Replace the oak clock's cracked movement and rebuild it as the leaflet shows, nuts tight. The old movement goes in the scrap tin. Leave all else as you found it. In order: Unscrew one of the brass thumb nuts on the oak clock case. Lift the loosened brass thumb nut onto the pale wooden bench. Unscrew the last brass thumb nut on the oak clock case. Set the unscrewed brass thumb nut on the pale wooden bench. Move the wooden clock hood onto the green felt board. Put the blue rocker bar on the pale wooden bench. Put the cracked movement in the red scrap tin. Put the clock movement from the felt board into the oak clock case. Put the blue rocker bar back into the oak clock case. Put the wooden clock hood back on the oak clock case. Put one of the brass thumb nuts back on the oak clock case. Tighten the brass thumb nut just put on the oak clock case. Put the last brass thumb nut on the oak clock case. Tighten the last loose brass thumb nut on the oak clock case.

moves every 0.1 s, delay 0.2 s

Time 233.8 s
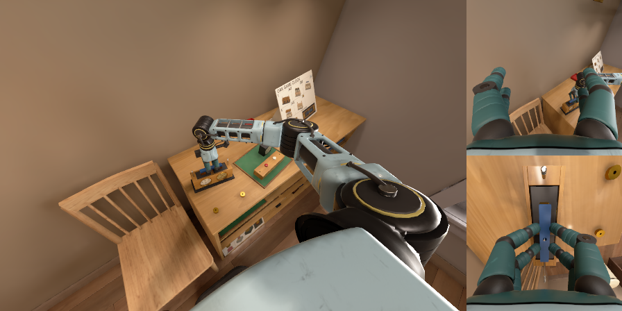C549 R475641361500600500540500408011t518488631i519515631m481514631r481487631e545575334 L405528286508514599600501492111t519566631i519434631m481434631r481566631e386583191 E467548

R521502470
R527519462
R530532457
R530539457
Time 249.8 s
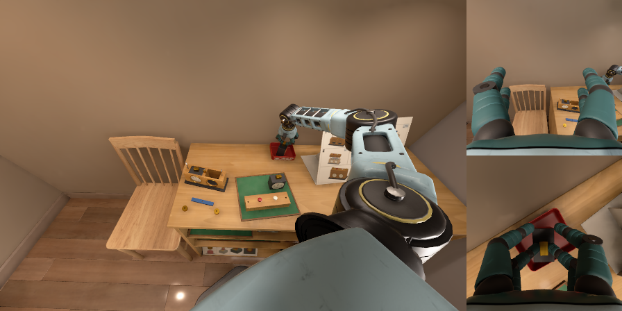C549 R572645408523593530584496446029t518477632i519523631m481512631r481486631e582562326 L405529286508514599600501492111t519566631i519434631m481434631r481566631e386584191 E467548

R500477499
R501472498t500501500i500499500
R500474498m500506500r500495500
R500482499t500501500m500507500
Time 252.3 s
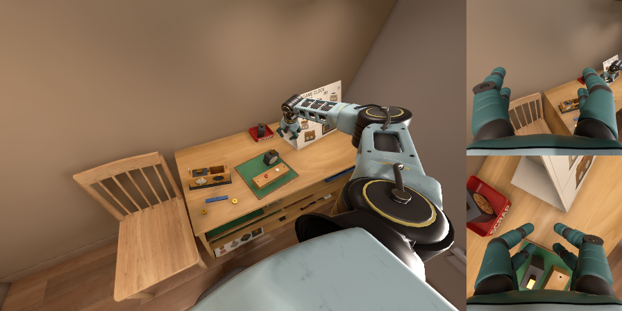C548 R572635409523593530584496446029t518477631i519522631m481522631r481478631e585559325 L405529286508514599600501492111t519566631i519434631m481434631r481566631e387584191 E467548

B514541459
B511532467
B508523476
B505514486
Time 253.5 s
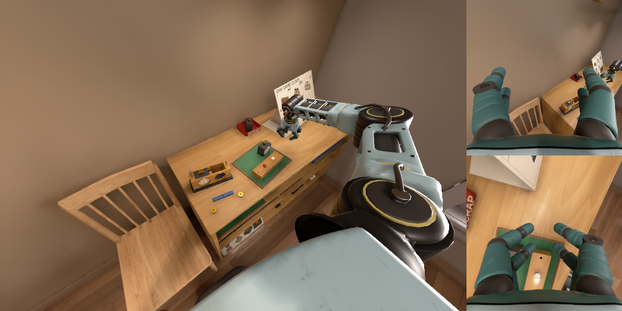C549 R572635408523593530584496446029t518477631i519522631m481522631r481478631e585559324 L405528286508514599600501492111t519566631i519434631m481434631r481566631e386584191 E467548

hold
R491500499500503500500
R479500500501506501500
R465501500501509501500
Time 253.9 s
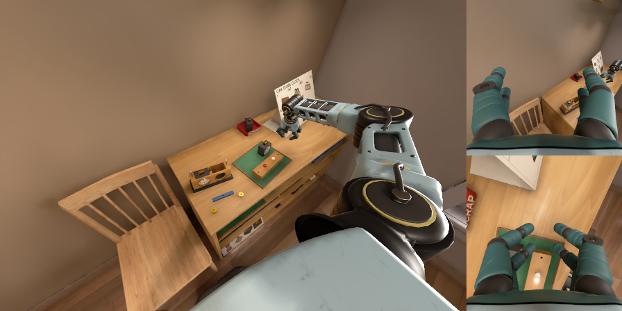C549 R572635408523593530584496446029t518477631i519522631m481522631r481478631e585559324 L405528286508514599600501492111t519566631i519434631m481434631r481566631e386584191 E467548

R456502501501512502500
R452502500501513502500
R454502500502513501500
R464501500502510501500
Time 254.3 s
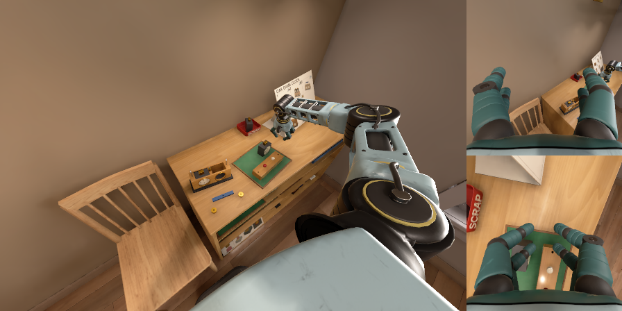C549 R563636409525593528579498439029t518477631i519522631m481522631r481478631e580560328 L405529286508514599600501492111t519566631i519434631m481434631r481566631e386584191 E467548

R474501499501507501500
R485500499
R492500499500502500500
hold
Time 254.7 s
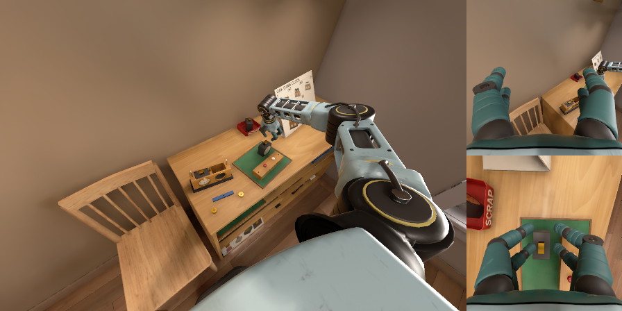C549 R549637409527593526570500429029t518477631i519522631m481522631r481478631e571562332 L405529286508514599600501492111t519566631i519434631m481434631r481566631e387584191 E467548

hold
hold
hold
hold
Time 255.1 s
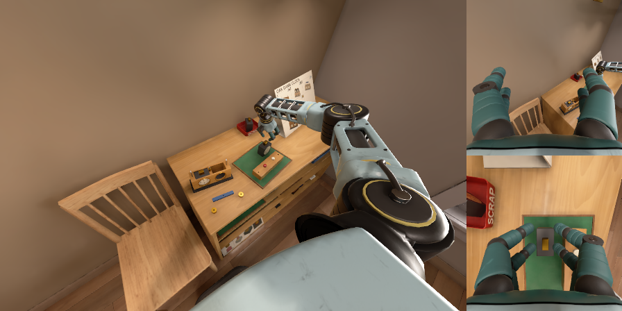C549 R547637409527593526569500428029t518477631i519522631m481522631r481478631e569562332 L405529286508514599600501492111t519566631i519434631m481434631r481566631e386584191 E467548

hold
R501499499
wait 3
R501508497
R502517496
R502521496
R501519498
R500513498
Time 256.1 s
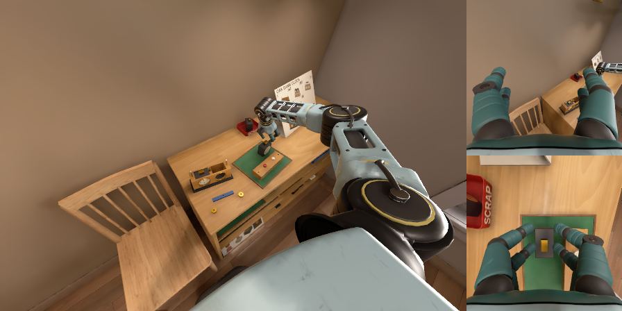C549 R548640409527593526569500428029t518477631i519522631m481522631r481478631e569563332 L405528286508514599600501492111t519566631i519434631m481434631r481566631e386584191 E467548

hold
R500502499
hold
hold
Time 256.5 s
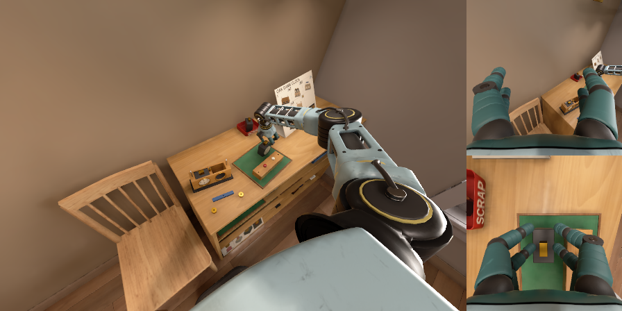C549 R548645408527593526569500428029t518477631i519522631m481522631r481478631e568565332 L405529286508514599600501492111t519566631i519434631m481434631r481566631e386584191 E467548

hold
Rm500492500r500509500
Rm500489498r500511498
Rm500489498r500511498
Rm500489497r500512497
Rt500501500m500489498r500511497
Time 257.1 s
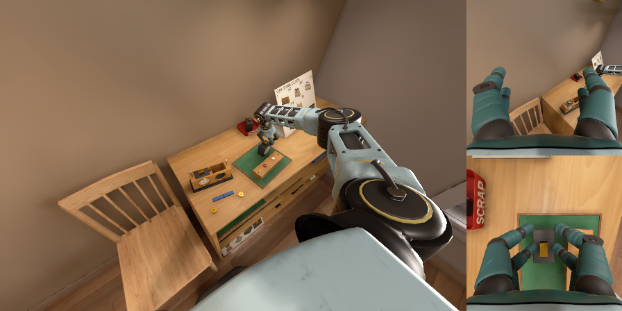C549 R548645409527593526569500428029t518477631i519522631m481517631r481483631e568566332 L405529286508514599600501492111t519566631i519434631m481434631r481566631e386584191 E467548

Rm500489497r500512497
Rr500511496
hold
hold
R500487498
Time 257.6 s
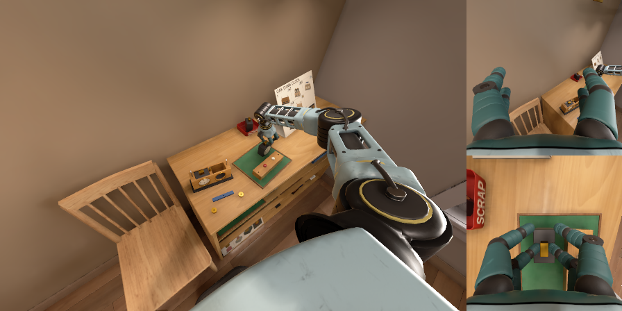C549 R548645409527593526569500428028t518478631i519522631m481513631r481487631e568566333 L405529286508514599600501492111t519566631i519434631m481434631r481566631e386584191 E467548

R498473497
R490457491501501501500
R479450484500503501500
R466454474500506500500
R455462468499509500500
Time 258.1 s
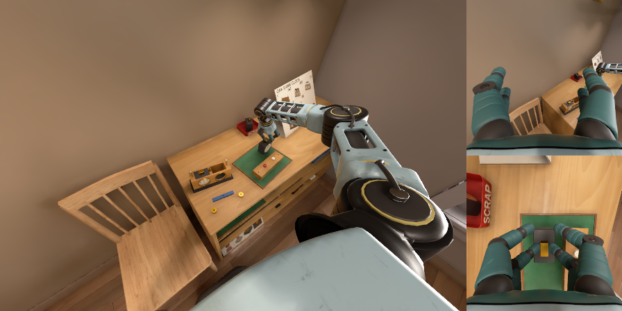C549 R547638408527593526569500427028t518478631i519522631m481513631r481487631e570563332 L405528286508514599600501492111t519566631i519434631m481434631r481566631e386584191 E467548

R449470464499510500500e483490508
R446474462499510500500
R445475461499510500500
R445475460499510500500
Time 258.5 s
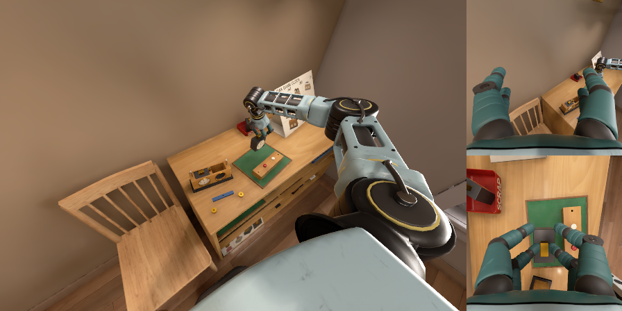C549 R533624399529593524562501422028t518478631i519522631m481513631r481487631e570558332 L405529286508514599600501492111t519566631i519434631m481434631r481566631e386584191 E467548

R445475460499510500500
R445475461499510500500
R445475461499510499500
R446477461499510499500
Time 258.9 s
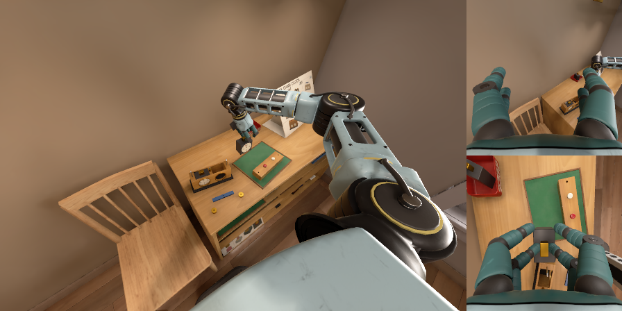C549 R514616386531593520553501415028t518478631i519522631m481513631r481487631e562556335 L405529286508514599600501492111t519566631i519434631m481434631r481566631e387584191 E467548

R449484463500509499500
R454494466500508500500e460494501
R468506477e470494500
R484514487e481497500
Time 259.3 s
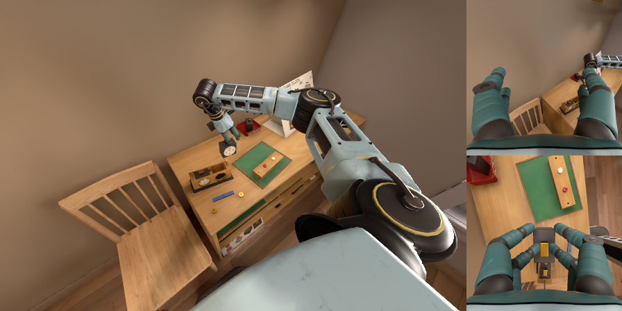C549 R496609373534593516543500410028t518478631i519522631m481513631r481487631e548555337 L405529286508514599600501492111t519566631i519434631m481434631r481566631e387584191 E467548

R495514495
R500509498
R501504499500501501500
hold
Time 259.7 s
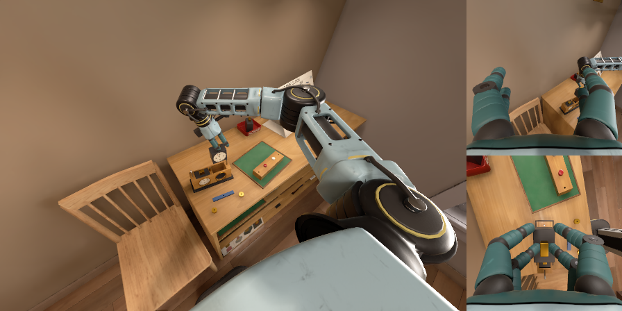C549 R487612367535592515539500408028t518478631i519522631m481513631r481487631e541553337 L405528286508514599600501492111t519566631i519434631m481434631r481566631e387583191 E467548

hold
hold
hold
hold
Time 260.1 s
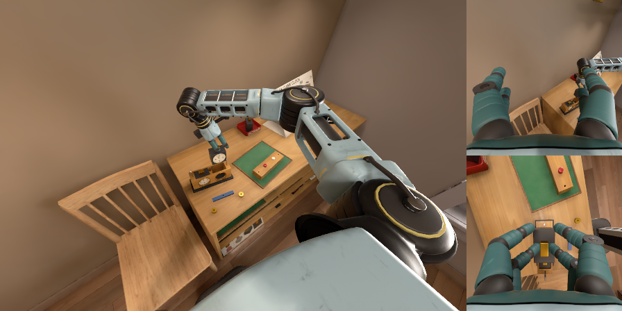C549 R487613367535593514538500407028t518478631i519522631m481513631r481487631e541554337 L405528286508514599600501492111t519566631i519434631m481434631r481566631e387583191 E467548

hold
R502499500
hold
hold
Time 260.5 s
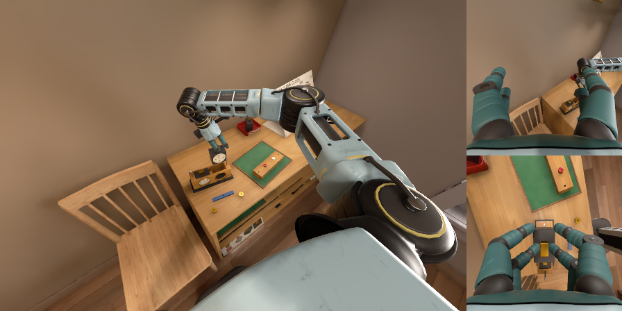C549 R487613367535593514538500407028t518478631i519522631m481513631r481487631e541554337 L405528286508514599600501492111t519566631i519434631m481434631r481566631e387583191 E467548

hold
R501508499499499500500
R501517499498499500500
R501523499
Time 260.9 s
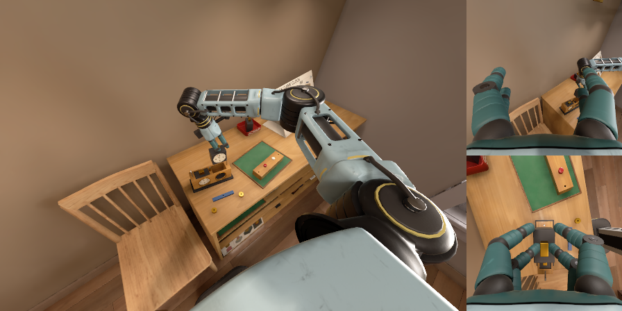C549 R487613367535593514538500407028t518478631i519522631m481513631r481487631e541554337 L405528286508514599600501492111t519566631i519434631m481434631r481566631e387583191 E467548

R501522499
R501515499
R501508499
hold
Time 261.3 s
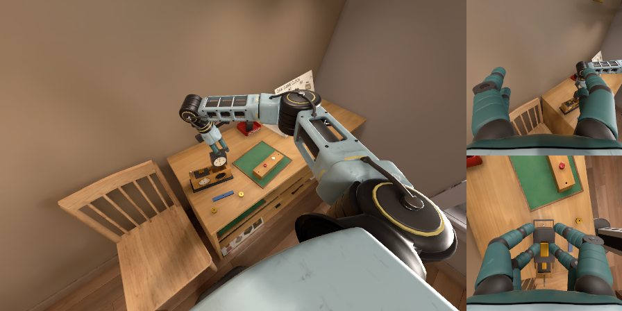C549 R487620367535593513539498408028t518478631i519522631m481513631r481487631e540557337 L405528286508514599600501492111t519566631i519434631m481434631r481566631e387583191 E467548

hold
hold
hold
R500501499500500501500
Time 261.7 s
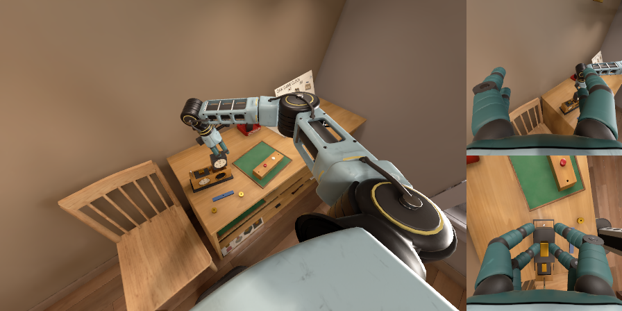C549 R487622367535593513539498408028t518478631i519522631m481513631r481487631e540558337 L405528286508514599600501492111t519566631i519434631m481434631r481566631e387583191 E467548

R500503498500499502500
R500504498
R500505498
R500505499
R500505499
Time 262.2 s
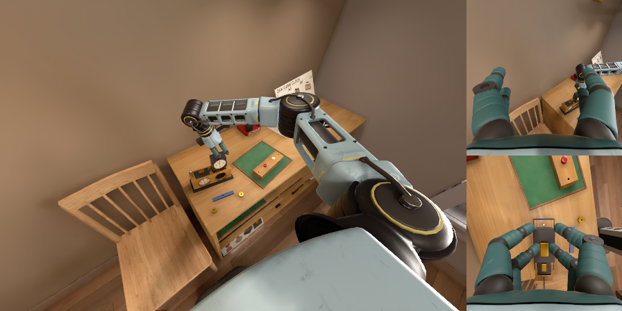C549 R487623367533593513539499408028t518478631i519522631m481513631r481487631e541558337 L405528286508514599600501492111t519566631i519434631m481434631r481566631e387583191 E467548

R500505499
R500505499
R500505499
R501505499
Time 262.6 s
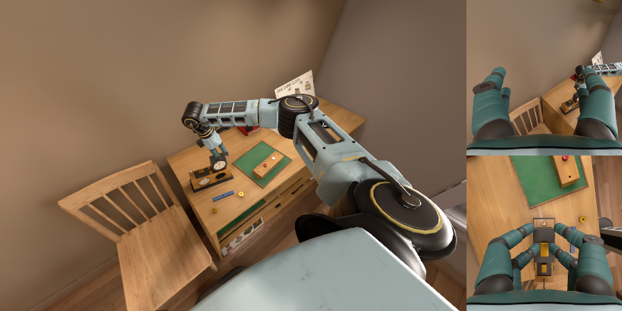C549 R487625367533593513540499408028t518478631i519522631m481513631r481487631e540559337 L405528286508514599600501492111t519566631i519434631m481434631r481566631e387583191 E467548

R501505499
R501505499
hold
hold
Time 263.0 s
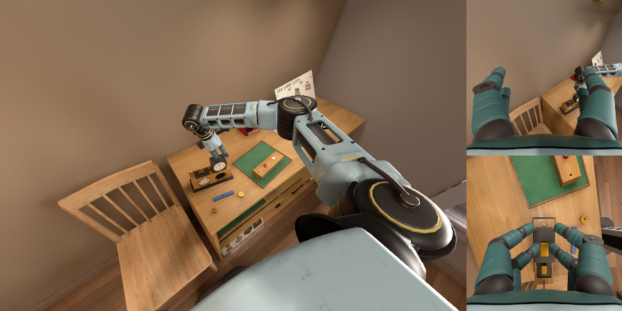C549 R487627367533593513540499408028t518478631i519522631m481513631r481487631e540560337 L405528286508514599600501492111t519566631i519434631m481434631r481566631e387583191 E467548

hold
hold
R501507499
R501515499
R501521499
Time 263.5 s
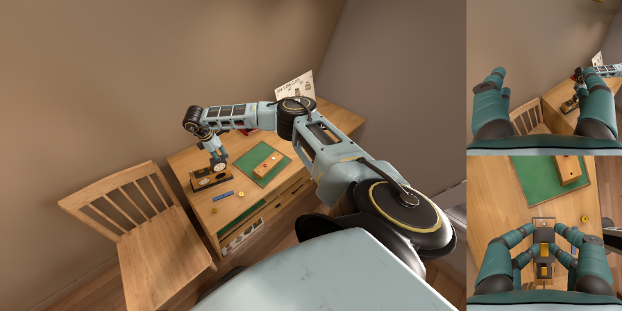C549 R486628367533593513540499408028t518478631i519522631m481513631r481487631e540560337 L405528286508514599600501492111t519566631i519434631m481434631r481566631e387583191 E467548

R501523499
R501523499
R501523499
R501521499
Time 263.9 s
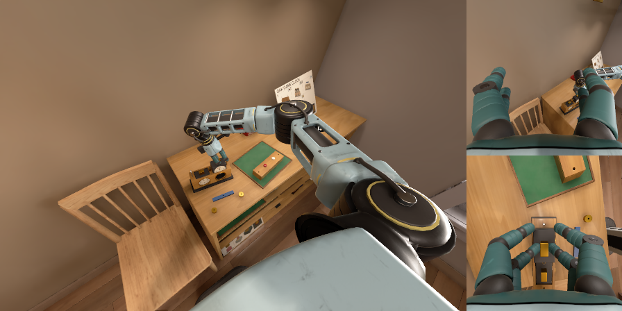C549 R486634367533593513539499408028t518478631i519522631m481513631r481487631e538563336 L405528286508514599600501492111t519566631i519434631m481434631r481566631e387583191 E467548

R501518500
R501512499
hold
R501501499
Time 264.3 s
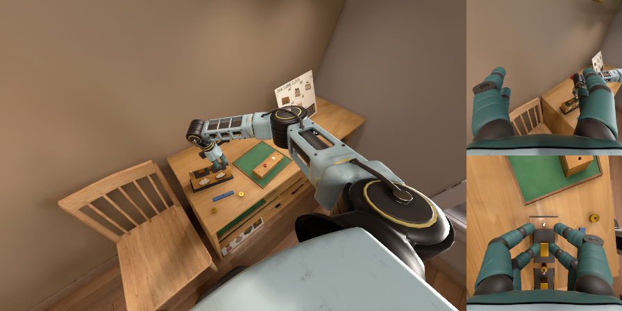C549 R486642367533593513539499408028t518478631i519522631m481513631r481487631e537567335 L405528286508514599600501492111t519566631i519434631m481434631r481566631e387583191 E467548

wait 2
Rm500492497r500508497
Rm500497499r500503499
Rt500499500i500501500m500501500r500499500
R501496499t500497500i500503500m500503500r500497500
R501486498t500499500i500499500
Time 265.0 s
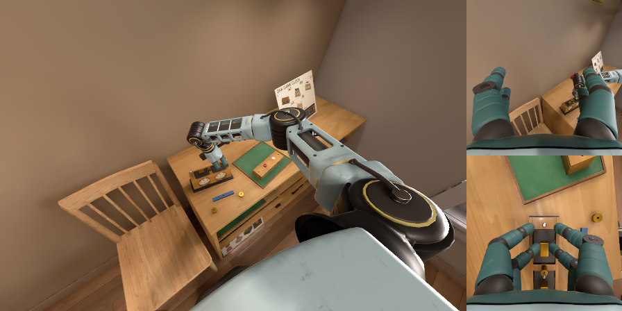C549 R486644367533593513540499408028t518478631i519522631m481513631r481487631e537567335 L405528286508514599600501492111t519566631i519434631m481434631r481566631e387583191 E467548

R501475496499500501500
R503472485498500505500
R504477472496500510500m500506500r500494500
R506489457494500515500t500501500m500506500
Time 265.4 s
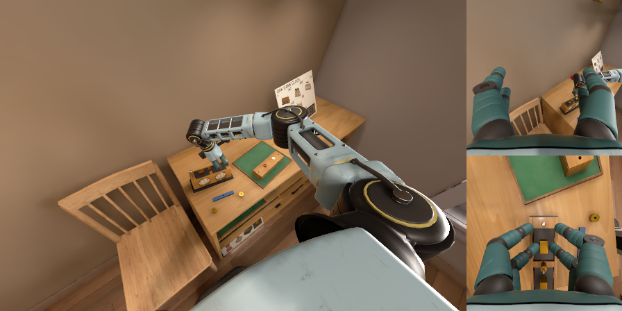C549 R486640366533594513540499408030t518477632i519522631m481515631r481484631e538566336 L405528286508514599600501492111t519566631i519434631m481434631r481566631e387583191 E467548

R507501448492500518500
R507511448491501520500i500501501m500503500
R507518454490501519500
R505528463493500514500
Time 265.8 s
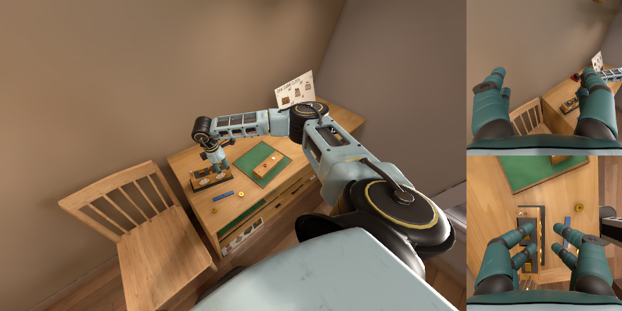C549 R487635354518598509540501408028t518478631i519521631m481520631r481479631e551564337 L405528286508514599600501492111t519566631i519434631m481434631r481566631e387584191 E467548

R503537471e510513495
R502537481498500503500
R501530490
R501519496
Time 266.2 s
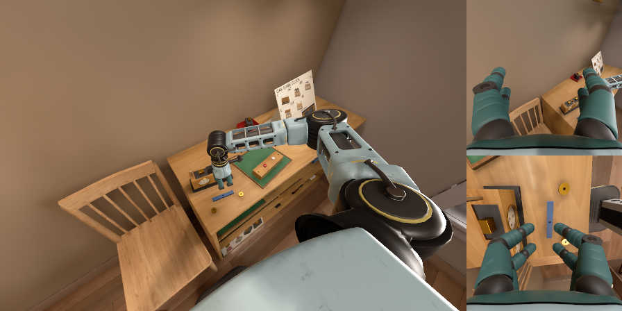C548 R488644340501600501540501408028t518478631i519522631m481522631r481478631e561568334 L405528286508514599600501492111t519566631i519434631m481434631r481566631e386583191 E467548

R501510498
hold
hold
hold
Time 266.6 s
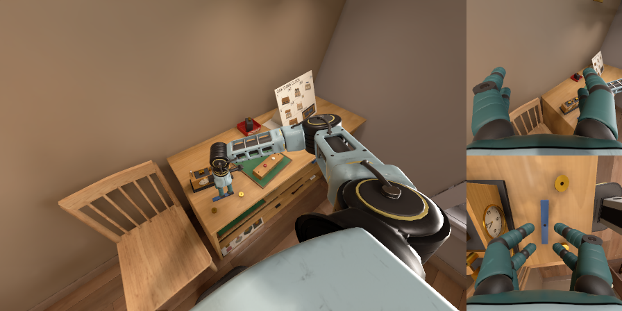C549 R488652338500600500539500408028t518478631i519522631m481522631r481478631e560571334 L405528286508514599600501492111t519566631i519434631m481434631r481566631e387584191 E467548

R501508500
R501517499
R501525499
R501528499
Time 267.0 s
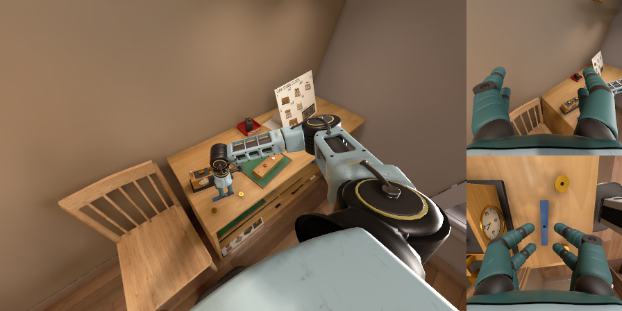C548 R488654338500600500539500408028t518478631i519522631m481522631r481478631e560571334 L405528286508514599600501492111t519566631i519434631m481434631r481566631e387584191 E467548

R501525499
R501519499
R501512499
R501506499
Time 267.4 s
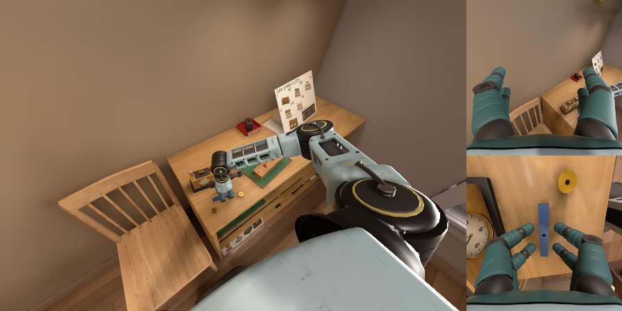C549 R489663338500600500539500408028t518478631i519522631m481522631r481478631e558575333 L405528286508514599600501492111t519566631i519434631m481434631r481566631e387584191 E467548

hold
hold
R501501500500500500500
Rt500500499
Ri500500499
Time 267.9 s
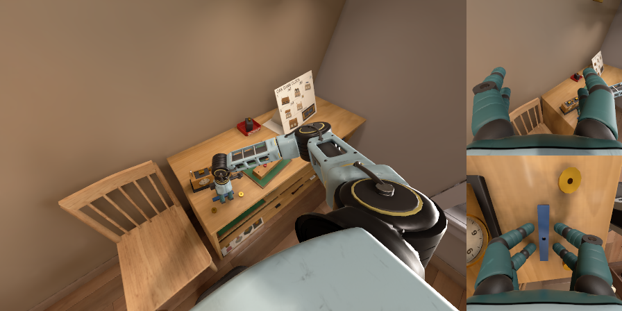C548 R488665338500600500539500408028t518478631i519522631m481522631r481478631e557577333 L405528286508514599600501492111t519566631i519434631m481434631r481566631e387584191 E467548

Rt500506500i500494500m500495500r500505500
Rt500504500i500495500
Rt500504500
Rt500505500i500495500m500495500r500505500
Ri500495500m500495500r500505500
Rt500504500i500495500m500495500r500505500
